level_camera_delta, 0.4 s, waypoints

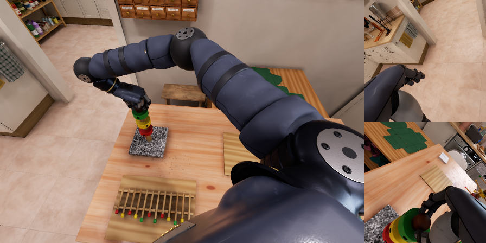R -177 479 433, 0 100 0, 99 0 15, 28, tips 13 24 124, 24 67 125, 6 66 125, -10 43 56, -22 41 51. L -571 263 67, 0 100 0, 58 0 -81, 96, tips 15 12 123, 21 -106 124, 4 -106 125, -13 -107 122, -28 -104 102. Base. Head -35 53. Camera 769, 0 80 60, 100 0 0

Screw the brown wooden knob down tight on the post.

R500502502500426500511t501494500i500505500m500506501r500499503l500499503 L500500500 B500500500 E501500
